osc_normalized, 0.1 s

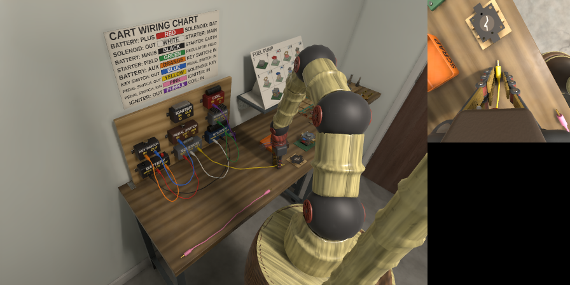R 350 -487 903, -6 -21 -98, -77 64 -9, 21. Camera 45 434 1833, 47 -59 -65, -78 -63 1

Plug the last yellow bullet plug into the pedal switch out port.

[0.000, 0.000, 0.000, 0.000, 0.000, 0.000, 1.00]
